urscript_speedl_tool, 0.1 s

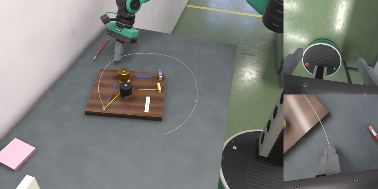R -87 571 854, -22 94 -27, -79 -1 62, 0. L 477 316 205, 0 100 0, -95 0 32, 110. Camera 603, 1 67 75, 100 -1 0

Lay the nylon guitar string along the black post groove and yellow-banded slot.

speedl(in_tool([0.016, -0.095, -0.161, -0.11, -0.03, 0.43]), a=5) # right
rq_move(255) # right
speedl(in_tool([0.000, -0.001, 0.000, 0.00, 0.00, 0.00]), a=5) # left
rq_move(0) # left
